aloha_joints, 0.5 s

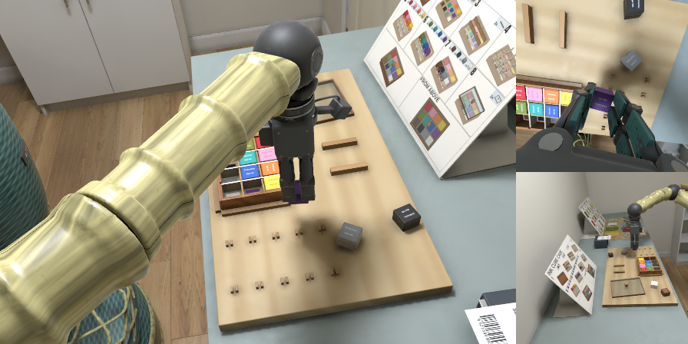R joints 137 59 52 109 112 87 61, 667 -361 124, 1 -1 -100, -32 -95 0, 32. Torso joints 444. Camera 499 -866 691, 15 69 -71, 95 -30 -10
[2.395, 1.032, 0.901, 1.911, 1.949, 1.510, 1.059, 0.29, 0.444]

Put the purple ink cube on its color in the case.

[2.390, 0.988, 0.923, 2.081, 1.970, 1.433, 1.113, 0.00, 0.444]
